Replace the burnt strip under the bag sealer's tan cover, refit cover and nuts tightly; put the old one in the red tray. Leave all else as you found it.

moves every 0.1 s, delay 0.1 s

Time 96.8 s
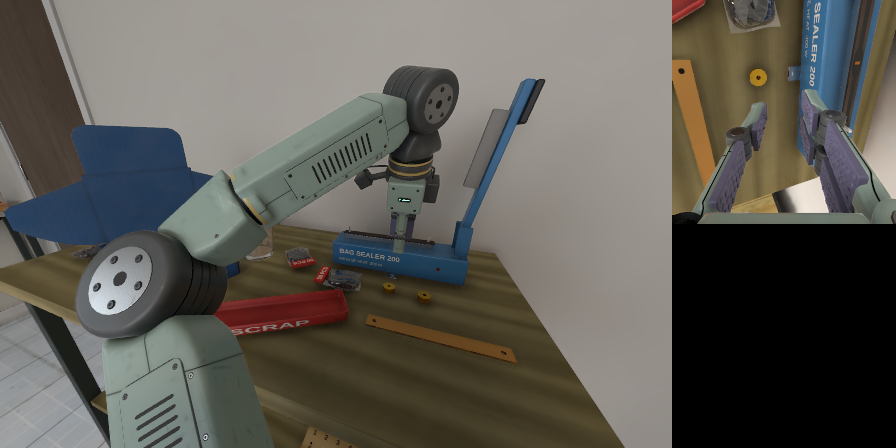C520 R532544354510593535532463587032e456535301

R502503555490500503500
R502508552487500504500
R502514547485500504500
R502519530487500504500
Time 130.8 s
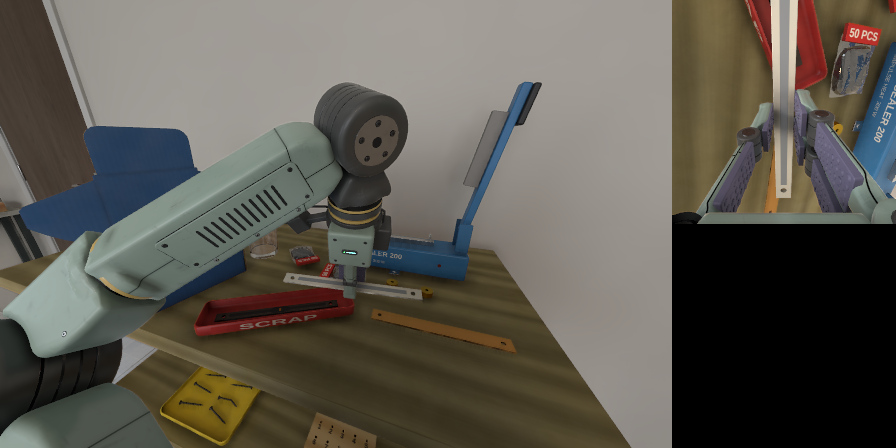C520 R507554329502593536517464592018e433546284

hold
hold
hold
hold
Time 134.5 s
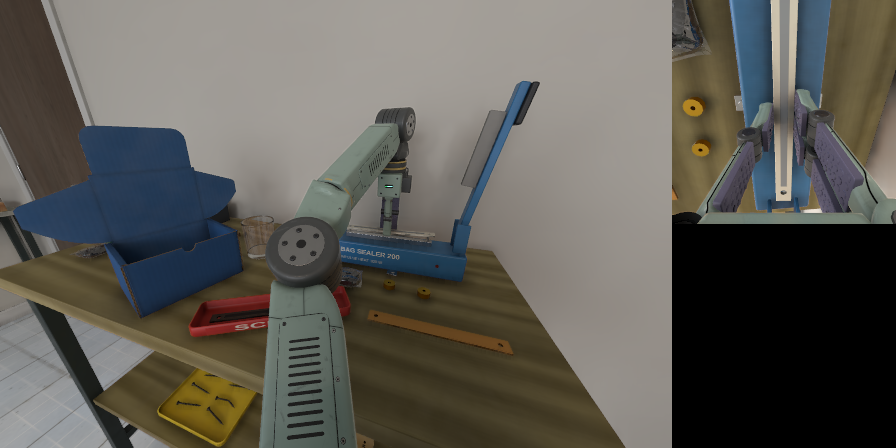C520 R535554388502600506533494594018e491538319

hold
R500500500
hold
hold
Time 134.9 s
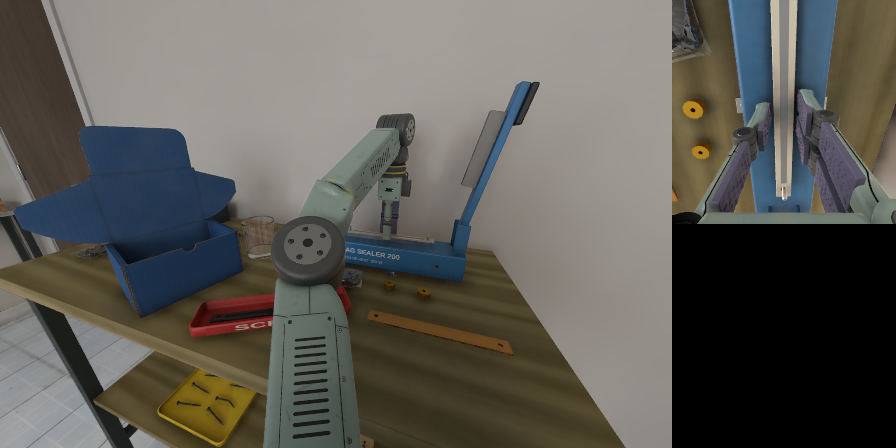C520 R535555388502600504533496594024e492538319

hold
R500492500502500499519
R499485497505500498500
R498481486510500498500e469493488
R496483472514500497500e448494482
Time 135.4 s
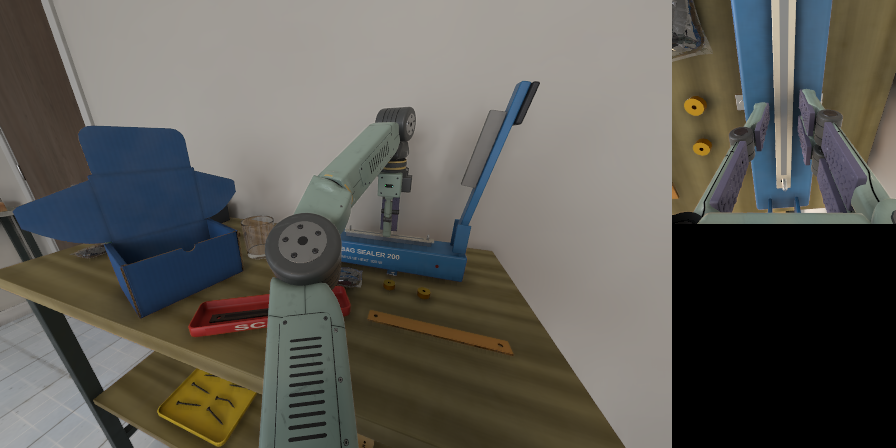C520 R535550386504599511533488594035e486536316

R495489460515500496500e437497476
R495495452514499496500e441506478
R495498449511499497500e452510482
R495500450506500498500
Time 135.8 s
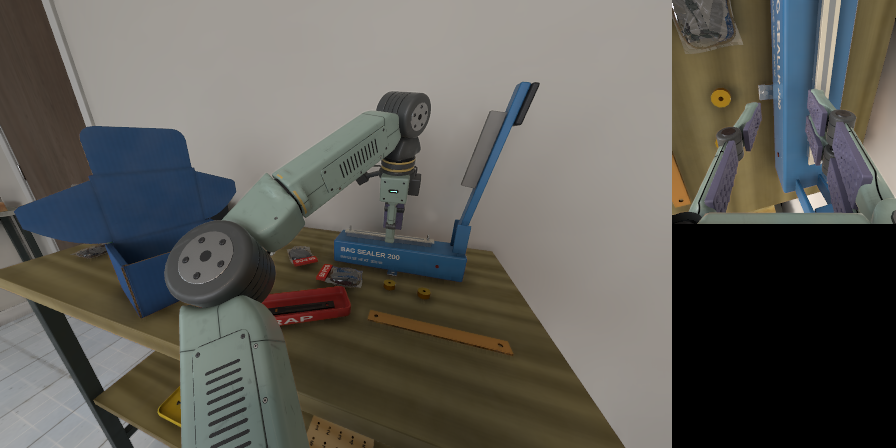C520 R533547367508595532531468589043e463537307

R494500449500500500500
R494501447495500501500
R494503448489500502500
R494506451485500503500
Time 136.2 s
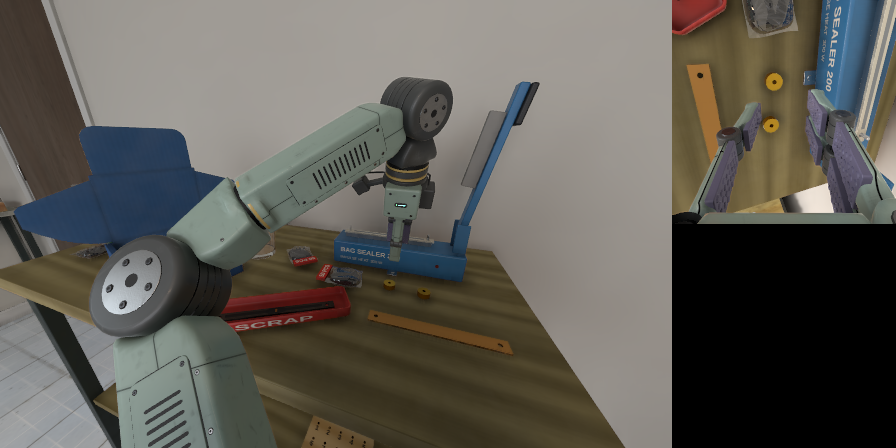C520 R530548346507596528532471590043e454537301

R495514457482500504500e497497494
R496522467482500504500
R498526480484500504500
R499524490488500503500
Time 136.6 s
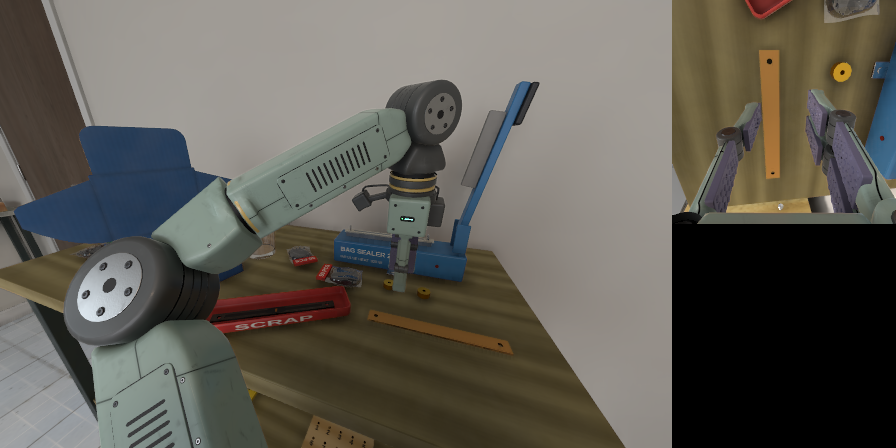C520 R528555332502600506532493594043e453537300

R500514497493500502500
hold
R500500500
hold
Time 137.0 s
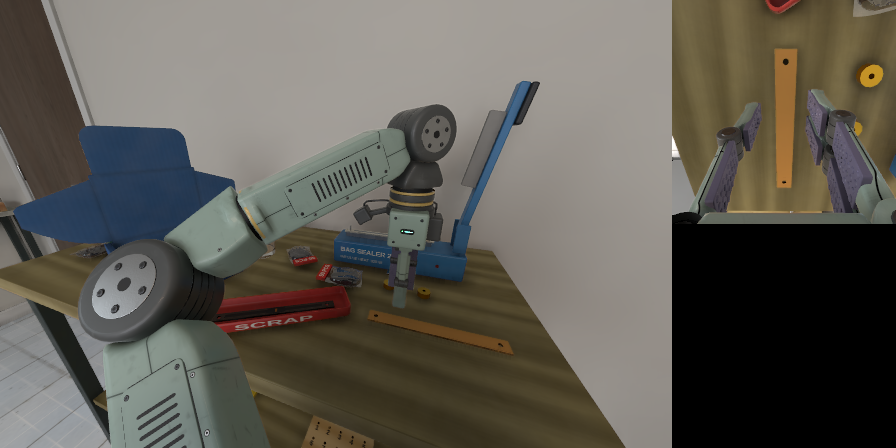C520 R528559331500600500533500595043e453538301

R501501500
R507505498
R514510495
R522514493500501500500
R526516492
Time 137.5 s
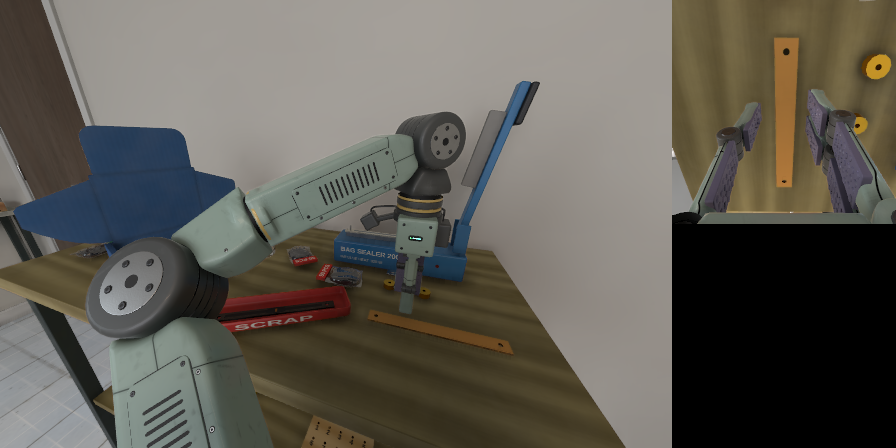C520 R532562330500600500533500595043e454538302

R526518492
R523517492e510502510
R515516495
R508514498
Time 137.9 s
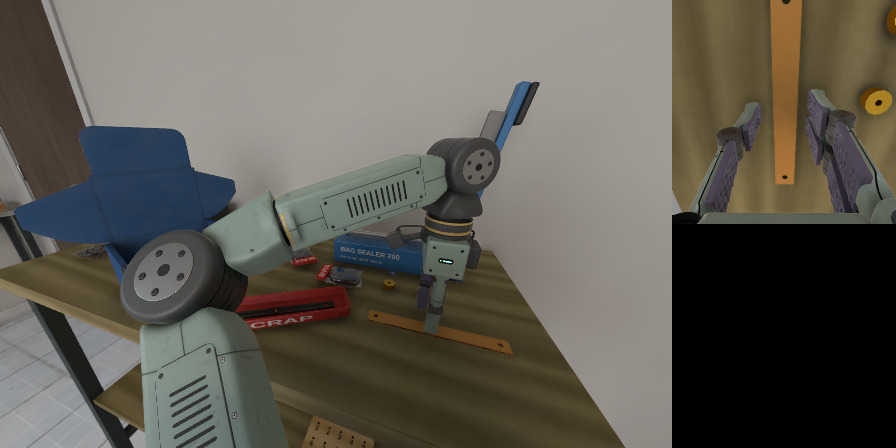C520 R543570327500600500533500594043e460538306

R502513499
R501512500
R500508500
hold
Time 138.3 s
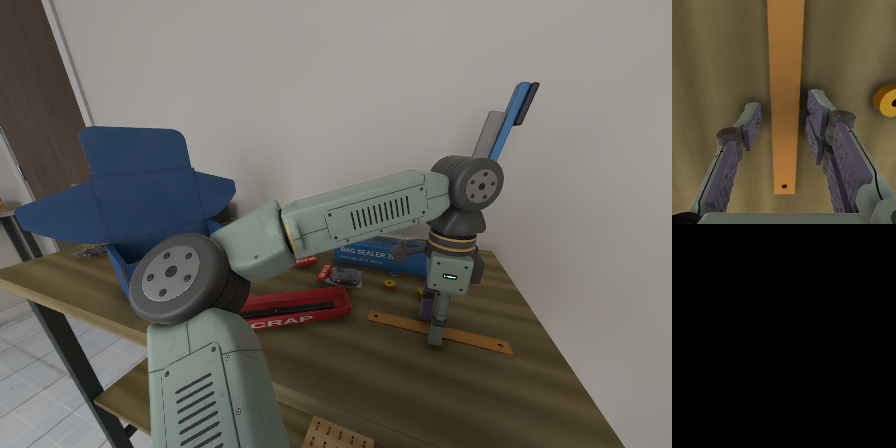C520 R543574327500600500533500594043e459539307

R500501500500500500490
R500501500500500500465
hold
hold
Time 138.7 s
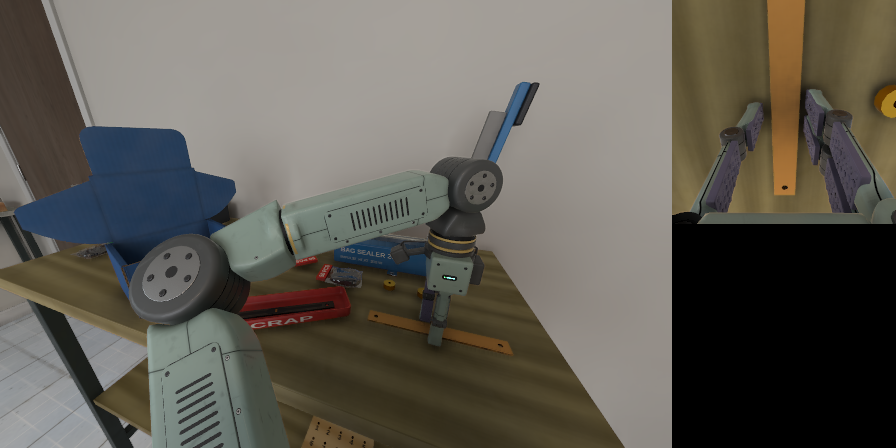C520 R543574326500600500533500594032e459539307

hold
hold
hold
hold
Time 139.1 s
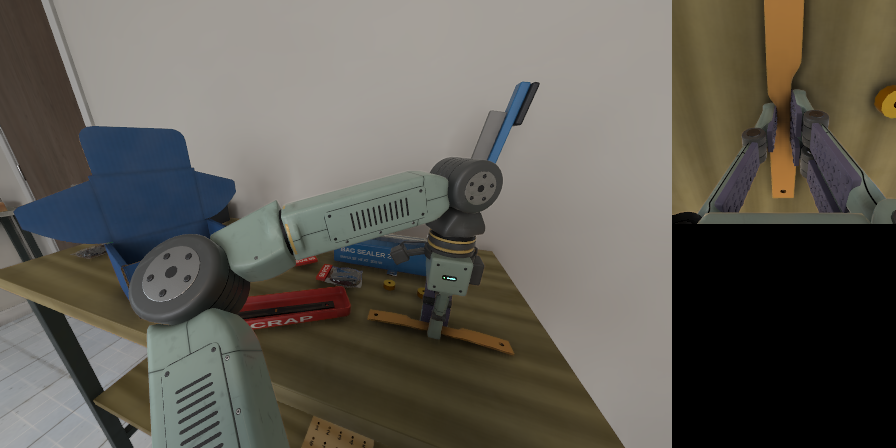C520 R543575326500600500533500594011e459539307

hold
hold
R500493500
R500483500502500499500
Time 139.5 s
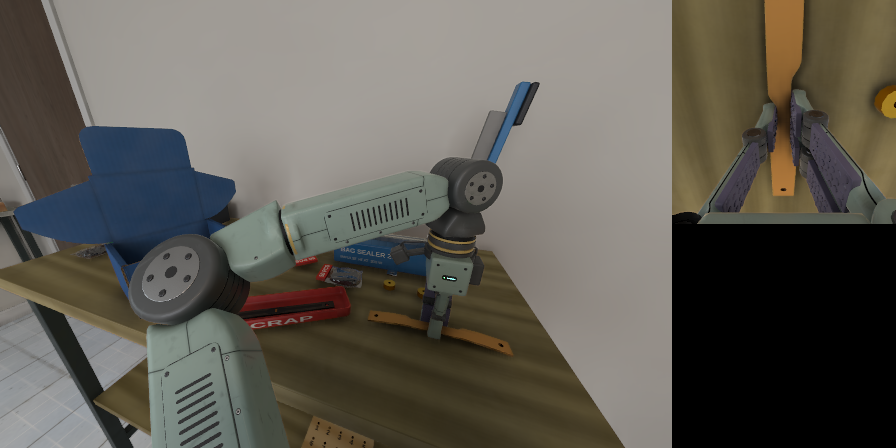C520 R543574326500600500533500594011e459539306

R500470501505500497500
R499461502509500496500
R499452506511500495500e501487489
R499450512512500495500e504492495
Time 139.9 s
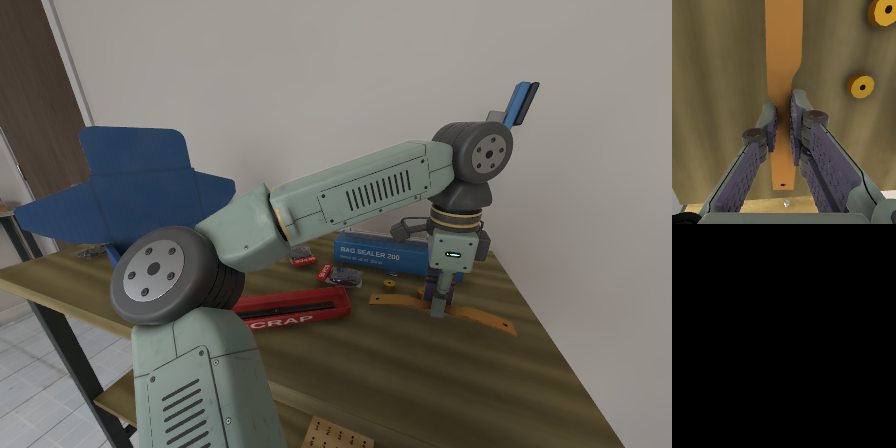C520 R543558328505599511533488594011e459534302

R497455525511500496500e508496502
R496464536509500497500e511499507
R494479546506500499500e512501510
R493492552e513503511
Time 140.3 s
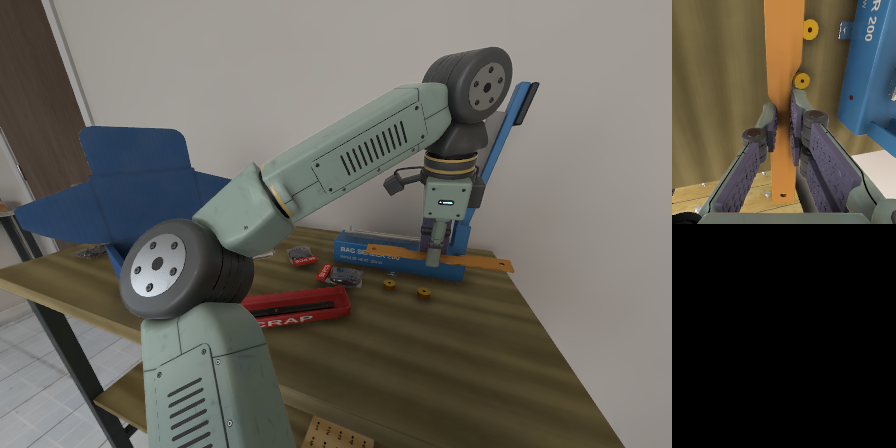C520 R542544338510597522532476592011e462533303

R492499556501500502500e515504512
R492501556500500502500
R492501556499500502500
R491502555499499501500
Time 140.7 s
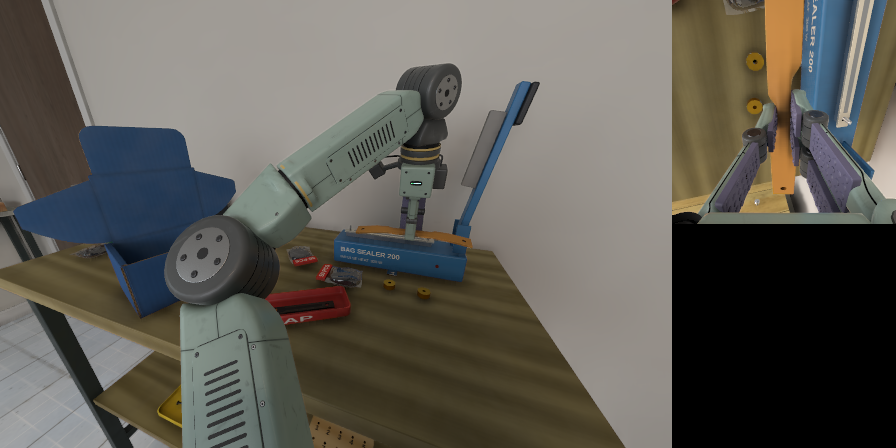C520 R539542360508597522533477592011e469534308

R491502554498499501500
R492503552497500501500
R494505542497500502500
R496507528498500502500
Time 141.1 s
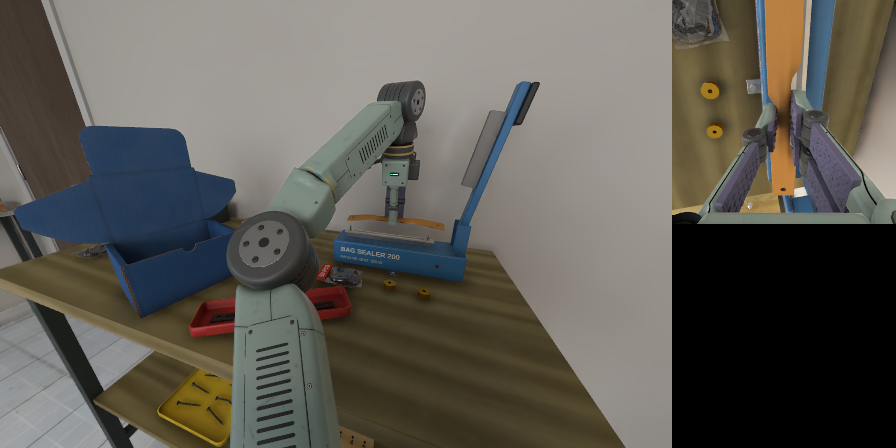C520 R535543382507598517533482593011e482535314

R497504515
R499502506
hold
hold
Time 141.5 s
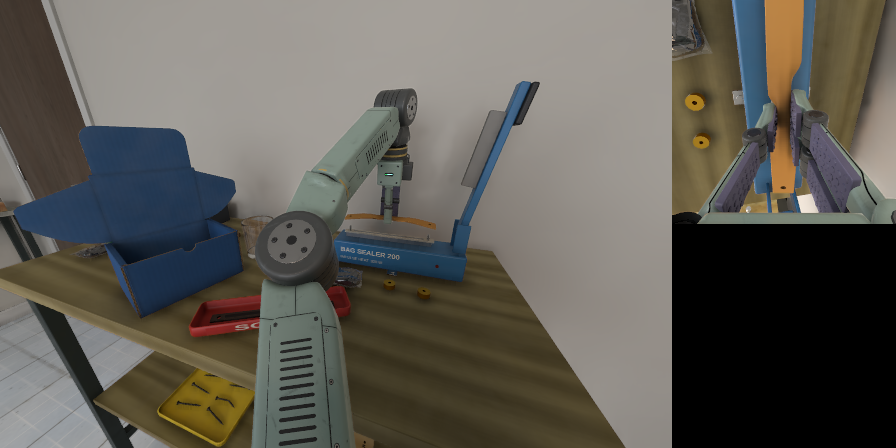C520 R534544387506599516533483593011e489535316

R500505501498500501500
R501510502496500501500
R501512502496500501500
R501512501496500501500
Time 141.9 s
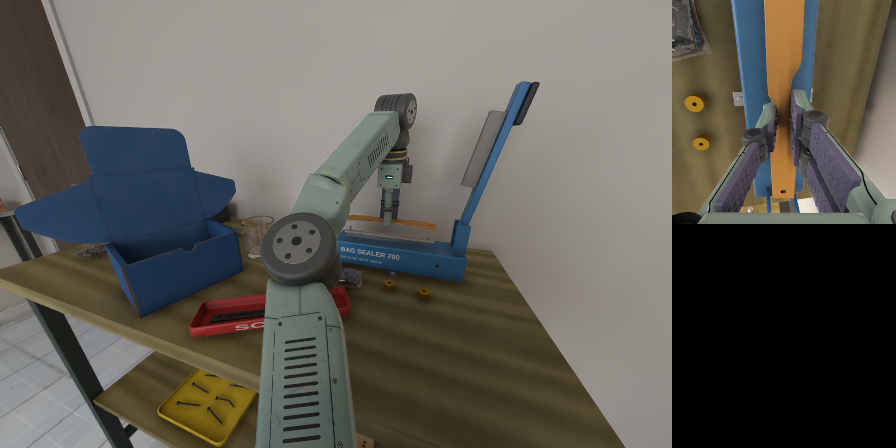C520 R535547388505599512533487593011e490537318

R500512500496500501500e503501501
R500512501496500501500e503500500
R500511501497500502500e503500501
R500510500497500501517e502500502
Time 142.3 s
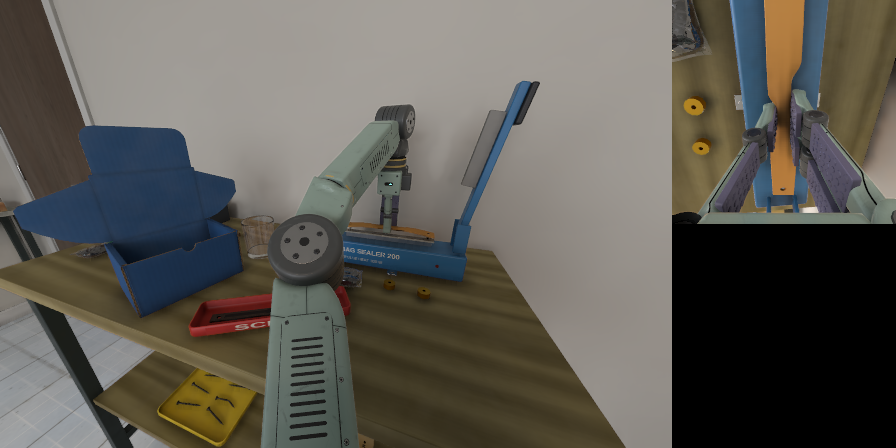C520 R535552388503600507533493594011e492537318

R500507500498500501500
hold
hold
hold
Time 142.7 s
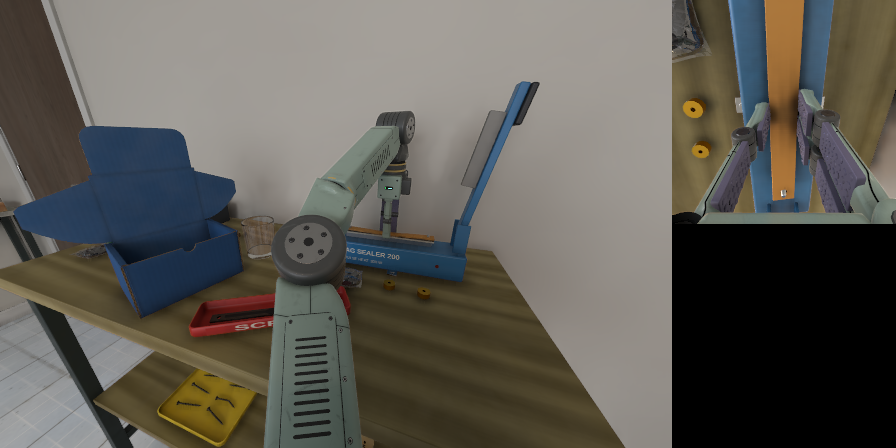C520 R535554388502600505533495594028e492537318

hold
R500500500500500500504
hold
hold
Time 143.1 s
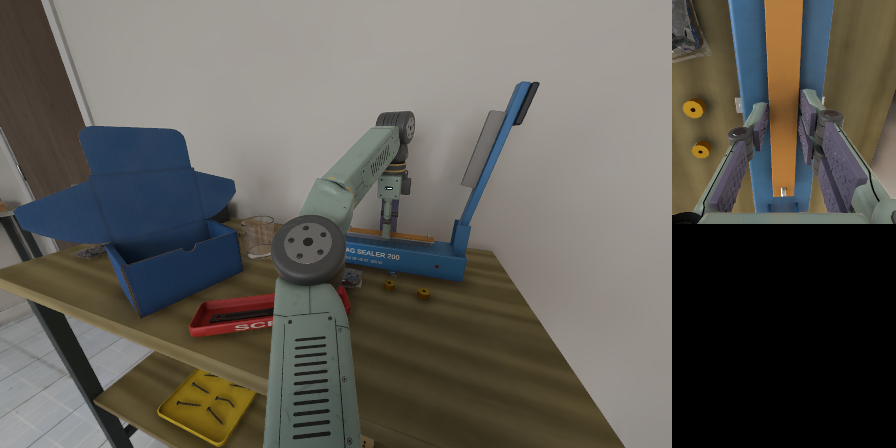C520 R535554388502600505533495594032e492537318

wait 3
R500492500502500499508
R500484498505500498500
R499476491509497497500e481494492
R498475483512494497500e467496490
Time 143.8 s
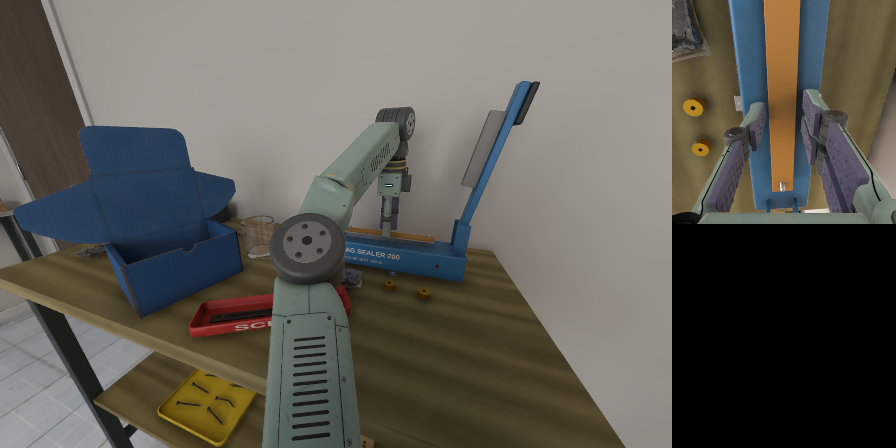C520 R535550387503599510533490594040e489535316

R495482470512493497500e453497485
R494491457510492497500e446497478
R493498450506492496500
R493504451501492496500
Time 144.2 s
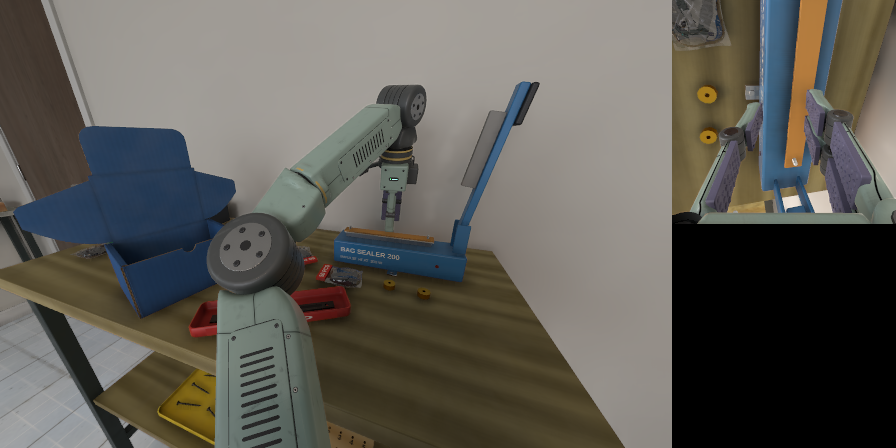C520 R533544374506596526522473594040e469534309

R495518462493493496500
R496531472487493496500
R498540484483493496500
R499542491483494497500
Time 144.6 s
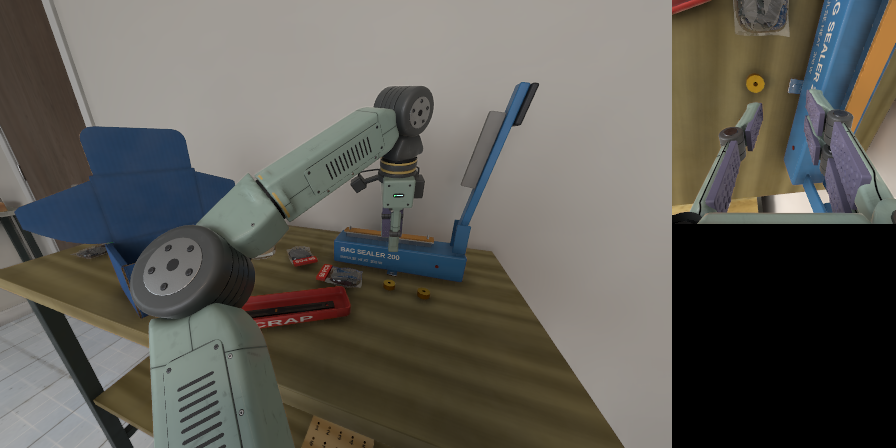C520 R531552359509598518511481598040e459539306

R500537495485495498500
R500528497488497498500
R500514499493498499500
hold
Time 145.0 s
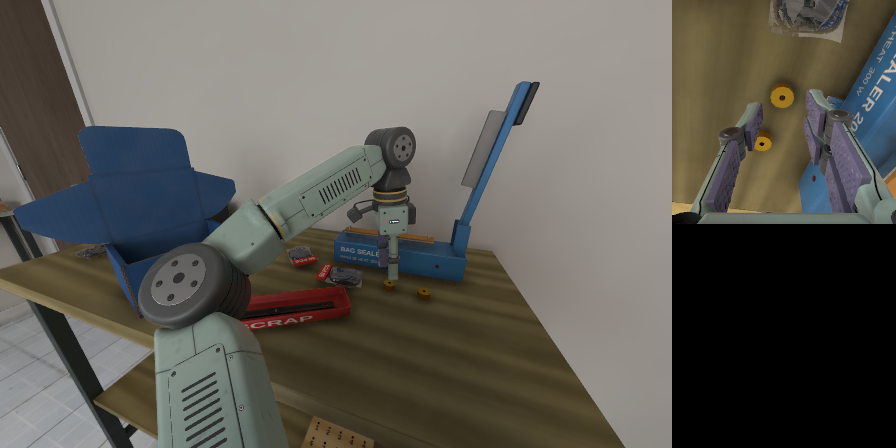C520 R530565357511599500504499600040e458545310

R501500500
hold
R500501500
R500508500e497507502
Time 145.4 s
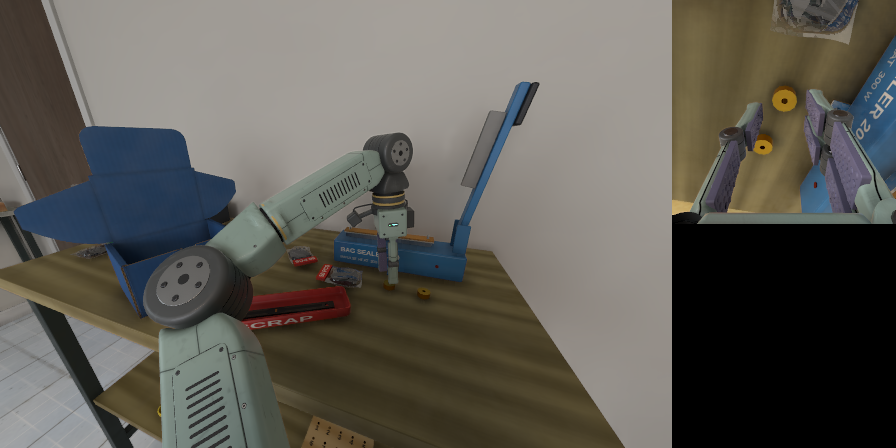C520 R531566357511599499504500600040e458545310

R500515500
R500518500
R500516500
R500510500
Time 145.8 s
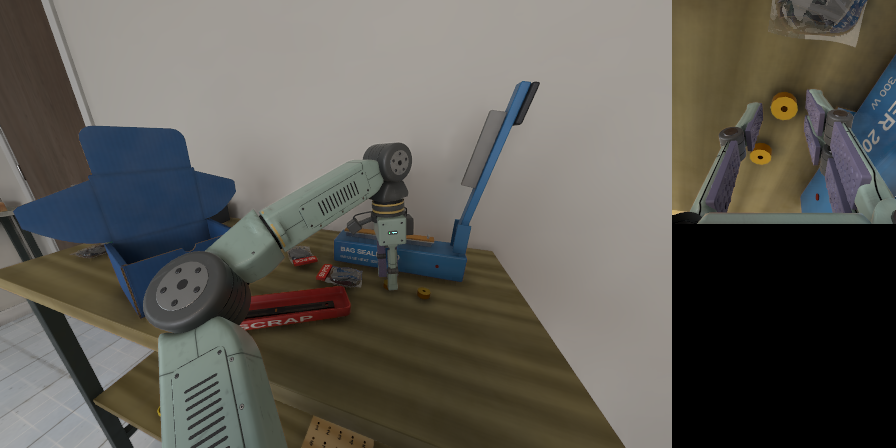C520 R531571357511599499504500600040e457548311

hold
hold
R500499500500500500476
hold
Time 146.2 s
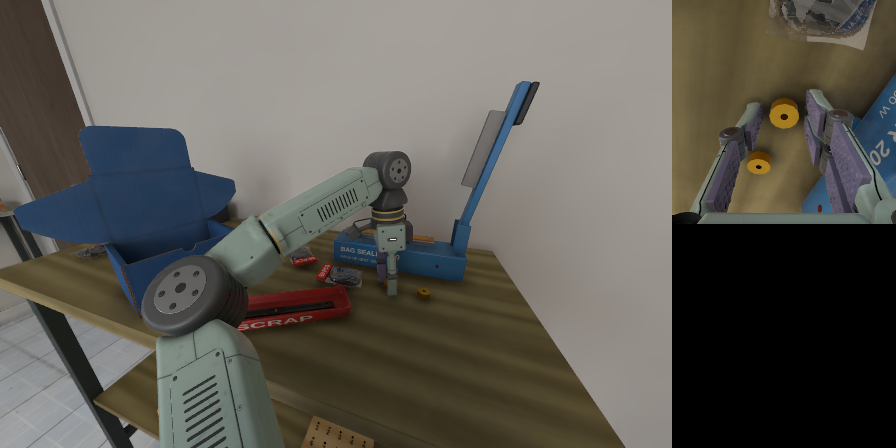C520 R531573357511599499504500600040e456549311

R500500500
hold
hold
hold
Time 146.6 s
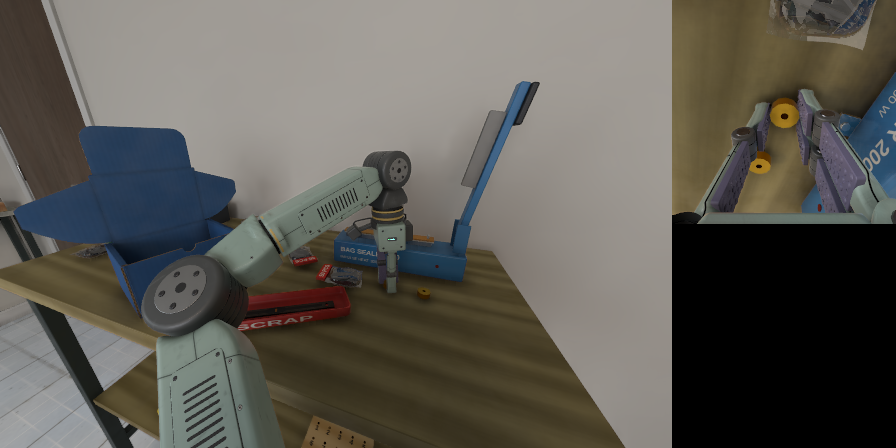C520 R531573357511599499504500600025e456549311

hold
hold
hold
hold
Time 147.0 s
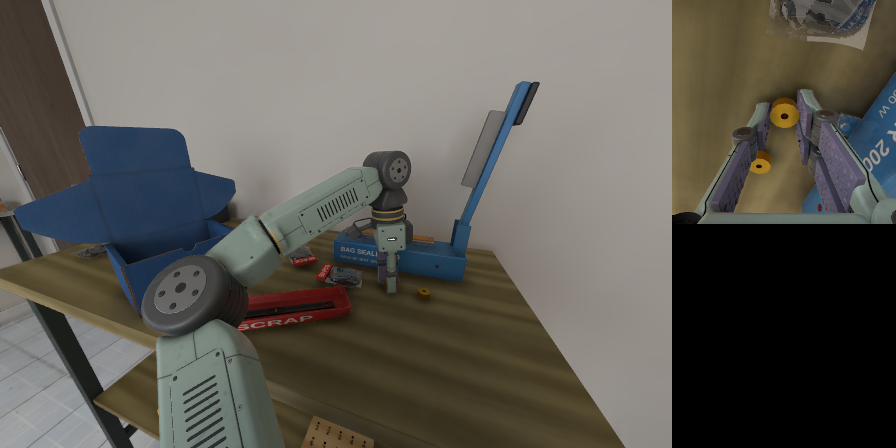C520 R531573357511599499504500600024e456549311

R500490500502498500500
R500479500504495500500
R500469501508491500500
R499464502511487500500
R498463503512485499500
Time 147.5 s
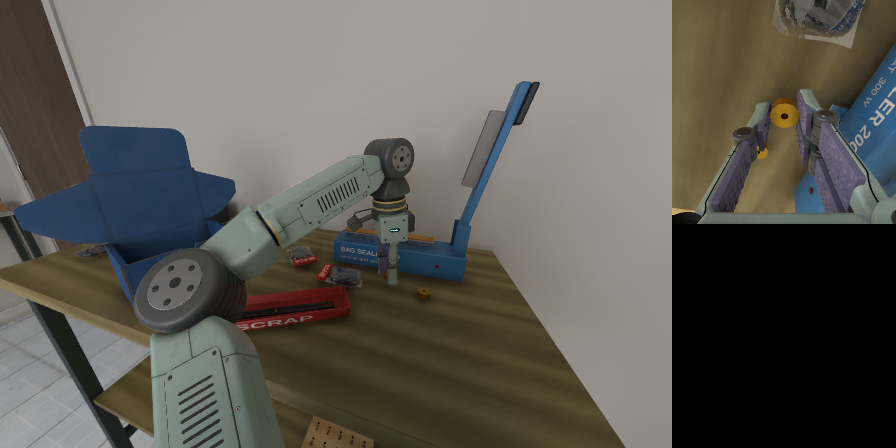C520 R531566358511599506497495600024e457544308

R498464505512484499500e502480485
R496466508511484498500
R494469513510483497500e504488493
R490475521507482497500e505494499
